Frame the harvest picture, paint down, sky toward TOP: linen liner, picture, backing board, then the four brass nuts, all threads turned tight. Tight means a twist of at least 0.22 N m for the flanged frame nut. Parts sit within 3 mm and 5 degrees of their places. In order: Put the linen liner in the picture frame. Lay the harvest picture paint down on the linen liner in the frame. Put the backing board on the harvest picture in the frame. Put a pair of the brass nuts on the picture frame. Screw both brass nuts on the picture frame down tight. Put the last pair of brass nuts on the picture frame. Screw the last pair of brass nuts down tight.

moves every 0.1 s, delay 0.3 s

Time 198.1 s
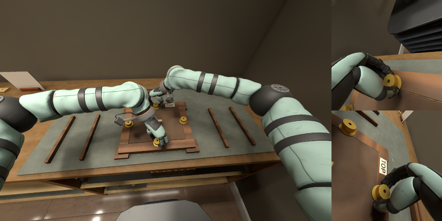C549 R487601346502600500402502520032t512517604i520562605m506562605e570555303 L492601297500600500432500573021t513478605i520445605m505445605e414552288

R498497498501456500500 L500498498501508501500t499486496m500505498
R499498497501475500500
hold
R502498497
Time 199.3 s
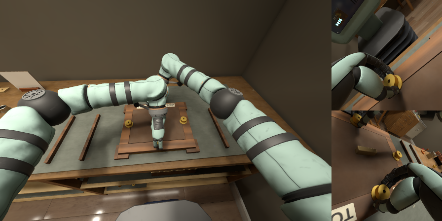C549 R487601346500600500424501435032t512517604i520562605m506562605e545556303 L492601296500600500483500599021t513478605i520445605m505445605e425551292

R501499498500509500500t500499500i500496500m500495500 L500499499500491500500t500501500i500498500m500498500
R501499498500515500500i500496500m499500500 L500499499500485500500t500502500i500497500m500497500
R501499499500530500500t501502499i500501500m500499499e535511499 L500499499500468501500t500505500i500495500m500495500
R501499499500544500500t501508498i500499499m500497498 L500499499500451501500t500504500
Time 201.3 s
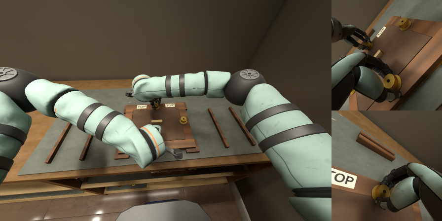C549 R487602346500600499547501588021t512522604i520556605m505556605e547542304 L492602297501600499511499401034t513484605i520438606m505438605e426534291

Rt501511498i499495499m500496499
Rt501509498i499497499m500496499
hold
Ri499496499
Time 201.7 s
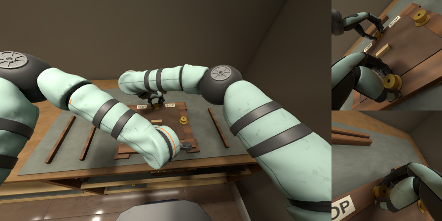C549 R487601346500600500586500551021t512522604i520555605m505555605e531537300 L492601297500600500529500404034t513484605i520438606m505438605e433529291

Rt501508499i499497500m500497499 Lt500494500i500504500m500504500
R501498498500499500500t500502500i500499500m500499500 L500498499500501500500t500493500i500506500m500505500
R501498498500498500500t500499500i500501500m500501500 L501499499500502500500i500506500m500505500
R501498499500496500500t500498500m500501500 L501499499500503500500t500493500i500506500m500505500
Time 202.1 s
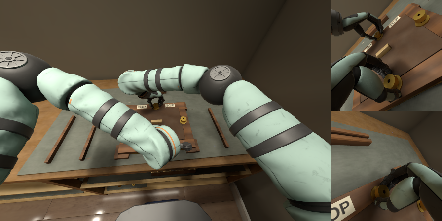C549 R487601346500600500586500551021t512522604i520556605m505555605e531537300 L492601297500600500528500404032t513483605i520438606m505439605e433529291

R501499499500494500500t500498500i500502500m500502500 L501499499500505500500t500499499m500505500
R501499498500491500500t500498500i500503500m500503500 L500499499500509500500i500501499m500505500
R501498499500485500500t500497500i500504500m500504500 L500499499500517500500t500493498i500504499m500502499
R500498499500469500500i500502500 L501499498500534499500t500487497i499506498m500503498
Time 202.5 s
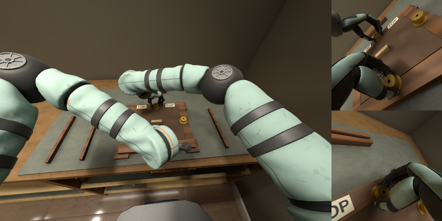C549 R487601346500600500583500556025t512519605i520557605m505557605e532537301 L492601297500600500524500403023t513479606i520444606m505444606e431531292

R500498499500455501500i500501500m500503500 L501499498500550499500t500483496i499507498m500504497
R500499499500449501500i500501500 L501499498500557500500i499508498m500506497
R501499499500448500500 L501499499500559500500t501484496m500507498
R502498499500449500500 L501499499500558499500i499509498
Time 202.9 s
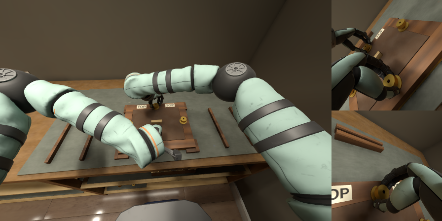C549 R487601346500600500551500586031t512517605i520560605m505561605e545538304 L492601297500600499476499403021t513478605i520444606m505444605e415542289

R501498499500451501500i500501500 L500499499500557499500
R501499499500452501500 L501499499500555499500
R502499499500452500500 L501499499500554499500
R501499499499451500500 L501499499500555500500
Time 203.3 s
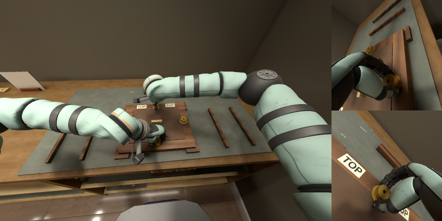C549 R487601346501600500477500597032t512517605i520561605m505562605e564544305 L492602297499600500410499457020t513477605i520444606m505444606e398546281

R500499499499449501500 L501499499500558500500
R500499500499449501500 L501499498499559499500
R501499500499449501500 L501498498500560500500
R500498499500448501500 L501498498500560500500
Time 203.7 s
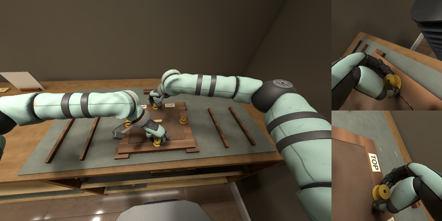C549 R487601346501600500417501555033t512517605i520562605m505562605e573550303 L491602297499600501407499537020t513477605i520445606m505444605e403550284

R500498498500447501500 L501498498500558501500
R500498498500448500500 L500498498501539501500
R499497498501450500500 L500498498501516501500
R498498497501465500500
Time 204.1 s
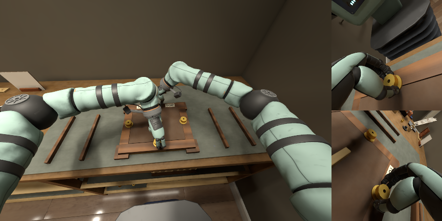C549 R487601346500600500402500481033t512516605i520562605m505562605e563558304 L492601296500600500470501595020t514478605i520445606m505445605e421552291

R499499496500485499500
hold
hold
R501498497501501499500t500502500i500499500m500498500 Lt499485496i499507498
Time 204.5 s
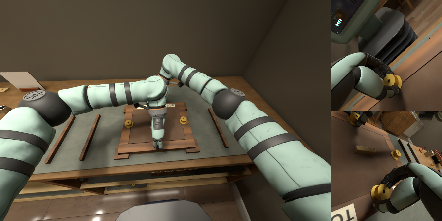C549 R487601346499600500423499436033t512516605i520562605m505562605e546557303 L492601296500600500483500599020t514478605i520445606m505445606e425552292

R501498497501503499500t500506500i500495500m500494500 L500499498501498500500t499493499i499503499m500503499
R501498498500504500500 L500499498501497500500t500501500i500499500m500499500
R501498498500505500500t500505500i500495500m500494500 L500498498500496501500
R501498498500508500500t501500500i500495500m500494500 L500498499500492501500t500501500i500498500m500498500
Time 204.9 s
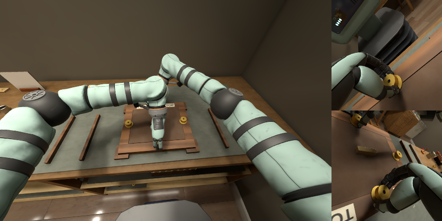C549 R487601346501600501423501436030t512518605i520561605m505560606e545556303 L492601296501600500482500598021t514478605i521445606m505445606e424552291

R501499498500515500500i500495500m500499499 L500499499500485500500t500501500i500497500m500497500
R501499498500530500500t501503499i499500500m500498499e536511500 L500499499500467500500t500503500i500496500m500496500e474503493
R501499499501544500500t501508498i499499499m500496498 L500499499500450500500t500505499i500494500m500495500
R501498499501551500500t501512497i499498499m500494498 L500499499500443500500i500496500
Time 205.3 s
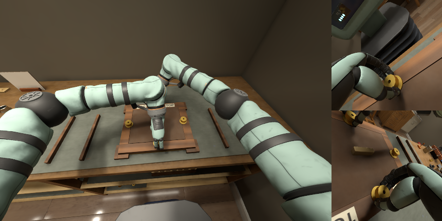C549 R487601346501600500417501444023t512520605i520556605m506556606e548557304 L492601296500600500472500596025t513481605i520443606m505444606e423552291

R501498499500553501500t501512497i499495498 L500499499501442500500t500501499
R501498499500553501500m499493498 L499499500501441500500m501499500
R501498499500551501500 L499498499500441499500
R501498499501549501500 L500498498500445499500
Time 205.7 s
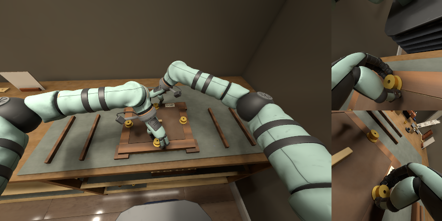C549 R487601346502600500400502507022t513522604i520557605m506557606e566559303 L492602297499600500415499552034t513485605i521438606m505439606e408552286

R501498499501547501500 L501498498500448500500e499492499
R501498499500547501500 L501499499500447500500
R501498499500549500500t500509498 L501498500501445499500
R501498499501551499500 L502498500501443499500
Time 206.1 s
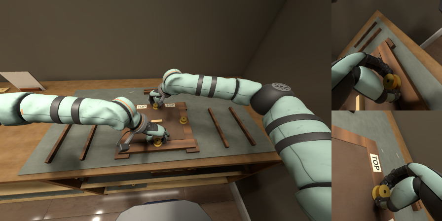C549 R487601346501600499439501579021t513523604i520557605m505557606e572550304 L491602297499600500408498462034t513484604i520437606m506438606e399544281

R501498499501552499500i499494499 L502498499501442500500
R502498499500552500500t500510498 L501498499501442501500
R502498499500552500500 L501498500501441502500
R502498499501552499500 L501497500501456502500
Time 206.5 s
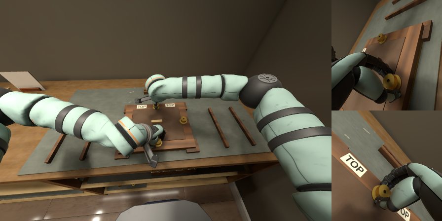C549 R487601346500600499510501600021t513522604i520556605m505556606e558544305 L492602297501600499468499405034t513484604i520437606m506438606e412541288

R502498498501552499500 L500497499501480502500
R500498498501539500500e458492488
R499498499500518500500
R500497499500504500500
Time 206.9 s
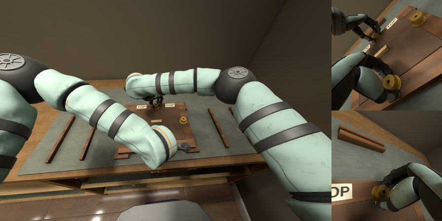C549 R487601346499600500577501563021t511521605i520555605m505554605e536539302 L491601297501600500528500404034t513484604i520437606m506438606e432529291

R501498499
Rt504512497m500496498
hold
R501498499t503508498i499497499m500497499 Lt499497500i499505499m500504499
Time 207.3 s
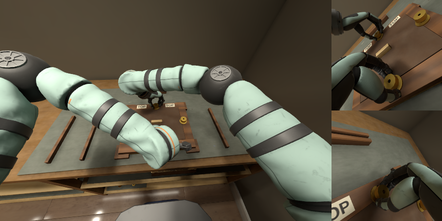C549 R487601346499600500586501550021t510521604i520556605m505554605e531537300 L491601297500600500528500404034t513484604i520437606m506438606e432529291

R501498499500499500500t501502500i500499500m500499500 L501499499500501500500t499495500i499507499m500506499
R501498499500498500500t500499500i500501500m500501500 L501499499500502500500i500506500m500506500
R501498499500497500500t500498500i500501500m500501500 L501498499500503500500t500496500i500504500m500505500
R501498498500495500500t500498500i500502500m500502500 L500498499500505500500t500499500i500504500m500504500
R501498498500491500500t500498500i500503500m500503500 L500499498500509500500t500501500i500506500m499500500
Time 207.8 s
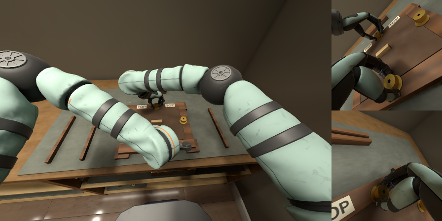C549 R487601346500600500586500552022t510521605i520556605m505555605e531537300 L492602297500600500527500404026t513481604i520442605m506442605e432530291

R501498499500484500500t501496500i500505500m500506500 L501499498500517500500t500497499i500502499m500502499
R500499499500469500500t502497500i500504500 L501499498500534500500t500492499i499503499m500503499
R500499499500456500500 L501499498500550500500t501488497i499504498m500506498
R500498499500450500500t502500500 L500499498500558499500i499505499
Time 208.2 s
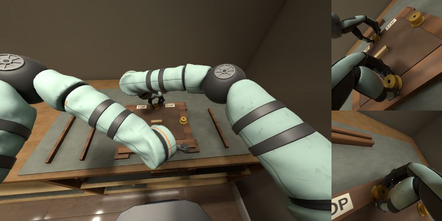C549 R487601346500600500581500558026t510519605i520558605m505557605e534537301 L492601297500600500519500402024t513481605i520444606m506444606e429531291

R501498499500449501500m501501500 L500499498500559499500t500490498i499507499m500507498
R501498498500450501500 L501499499500558500500i499507498
R501498498500451500500 L501499498500557500500t498491498i499508498
R501499499500452500500 L501498498500555498500t497492498
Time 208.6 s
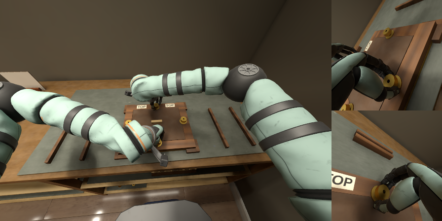C549 R487601346500600499525500597033t512516605i520562605m505562605e555541305 L492602297499600499445499416022t514478604i520444606m505444605e404546284

R501499499499453501500 L501498499499554498500
R501499499499452501500 L500498500499555499500t494491498
R500499500499450500500 L500498499499558499500t492492498i500505499m500505498
R500499501500449500500 L500498499500560499500t492491498m500505498
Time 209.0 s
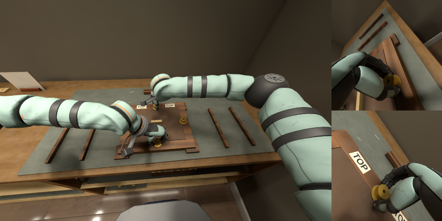C549 R487601346501600500453501588033t512516605i520562605m506563605e570547304 L491602297499600501401499485020t518478604i520445605m505445605e399546281

R500499500500449501500 L500499499500560500500
R500499499499449501500 L500498499500559500500t494491497
R500499498500450500500 L501498499500558500500t495492498i499504499
R499498497500465501500 L500498499500540500500i499505498
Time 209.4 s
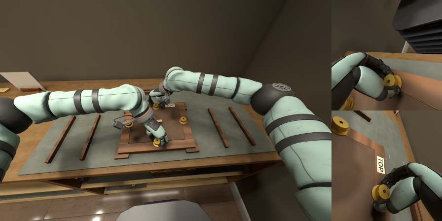C549 R487601346502600500409502541033t512516605i520562605m506563605e573552303 L492602297500600500418500557021t515478605i520445606m505445605e407552286

R498498497500486501500 L499498499501516501500t498491498i499507498m500504499
R498498498 Lt499490498
Lt502491498i499508498
L498499499
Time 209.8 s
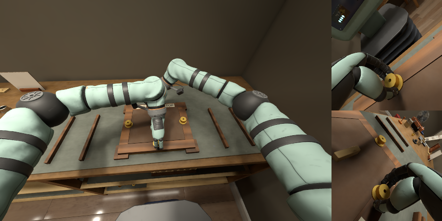C549 R487601346500600500404500474033t512516605i520562605m506563605e561559304 L492601296501600499483501599021t510478604i520443606m505446605e425552292

Lt503491498
hold
R499499500
hold
R499498499
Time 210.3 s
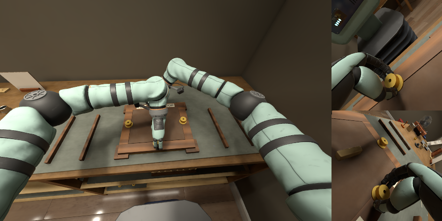C549 R487601346500600500404500473033t512516605i520562605m506563605e561558304 L492602297500600500484500599020t510478604i521444606m505447605e425551292

Lt504490498i498508498
hold
Lt502494499i499505499m500502499
L499499499500498500500t500499500i500501500m500501500
L499499499500497500500t500501500i501499500m500499500
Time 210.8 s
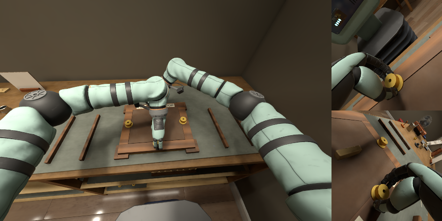C549 R487601346500600500404500473033t512516605i520562605m506563605e560558304 L492602297500600500484500599020t510478604i520444606m505447605e425551292

L499499499501495500500t500501500i500499500m500498500
L499499499501493500500t500502500i500498500m500497500
L499499499500490500500t500503500i500497500m500497500
L500499499500482500500t501505500i500495500m500493500
L500498500500466500500t502504500
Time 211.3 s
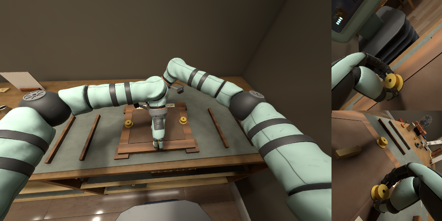C549 R487601346500600500404500473033t512516605i520562605m506563605e561558304 L492602297500600501479499598024t509480604i521442606m505445605e424552292

L499498500500455500500t503502500
L498499499500451500500t502500500i499500499e463498486
L499499499500450500500
L500498500500450499500
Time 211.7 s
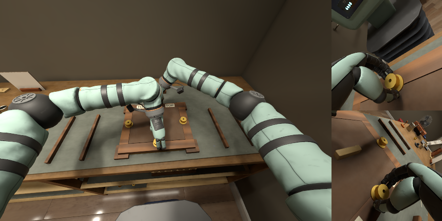C549 R487601346500600500404500473033t512516605i520562605m506563605e560558304 L492602297499600501444499583033t510484604i521438606m505439605e413553288

L500498499500450499500
L500498499501450500500t501500500
L500498499500458499500
L501498499500477498500
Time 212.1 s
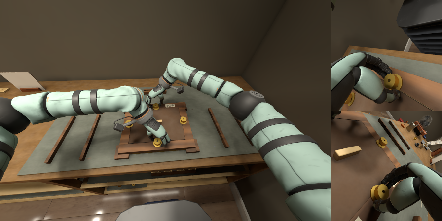C549 R487601346500600500404500473033t512516605i520562605m506563605e561558304 L492602297499600500402499521033t512484604i520438605m505438605e400548282

hold
L500499499
hold
R500498498t501505500i500496500m500495500 L500499499t500495500i500503500m500504500
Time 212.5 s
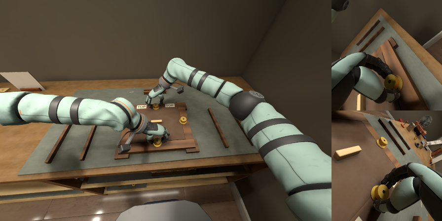C549 R487601346500600500404500473033t512516605i520562605m506563605e561559304 L492601297501600500403501474033t513484604i520438605m505438605e398543281

R500499498i500495500 L500500499i500504500m500505500
Rt500505500i500495500m500494500 L500500499500500501500t500495500
Rt500499500i500495500m500494500 Lt500496500i500504500m500505500
R500499498t500499500i500495500m500494500 L500499499t500501500i500504500m500505500
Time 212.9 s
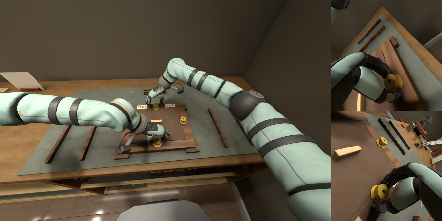C549 R487601346500600500404500473032t512517605i520562605m506562605e561558304 L492601297501600500404501473032t513483604i520439605m505438605e398543281

Ri500499500m500494500 Lm500505500
Rt501512498i499497499m499496498 Lt500497499i500501500m500501499
Rt502524493i498491497m499492496 Lt501484496i499506498m500506497
Rt504534487i498485495m499487493 Lt503473490i499512496m500511494
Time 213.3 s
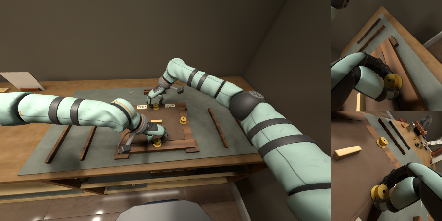C549 R487602346500600500404500473024t512519605i520555606m506555606e561559304 L491602297500600500404500473024t513480605i520443605m505445605e398543281

Rm499486493 Lt503469487i498515495m499514493
Rt505532487i498484495m499484493
Li498515495
R500498498500506500500t505532486i497484494m500485493 L501498498500506500500
R500498499500521499500 L501498498500521500500m501513495
